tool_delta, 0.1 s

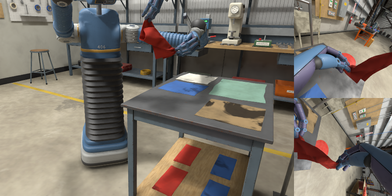R 4 -25 965, -40 88 -24, 39 -7 -92, 0, tips 14 35 143, 24 46 144, 6 46 142, -11 42 137. L 144 112 992, -79 50 -36, -45 -7 89, 0, tips 15 -33 144, 23 -48 142, 6 -47 143, -11 -42 138. Camera 1141, 1 34 94, 100 -2 0

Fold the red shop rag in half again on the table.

R500500500t502509499i498493497m500497499r500500500 L499501505500502500500t501488499i498506498m500504498r500499500
